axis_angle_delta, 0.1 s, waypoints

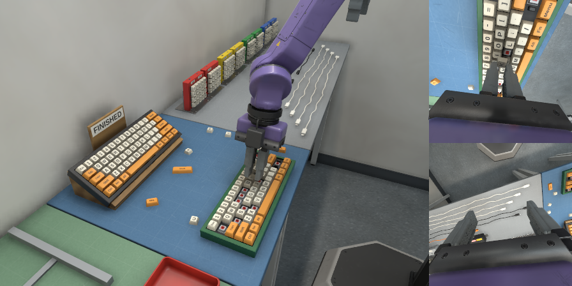R 353 -59 1146, 0 0 -100, 0 100 0, 94. L 412 382 882, -1 18 -98, -100 -10 -1, 14. Camera 195 877 1320, 45 -69 -56, -84 -54 0

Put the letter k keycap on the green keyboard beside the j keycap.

right position: 0.0 0.1 0.0; rotation: -0.01 -0.20 0.98 0.2
left position: -0.8 -1.1 -0.7; rotation: -0.03 0.26 0.96 1.6; gripper: 1.1
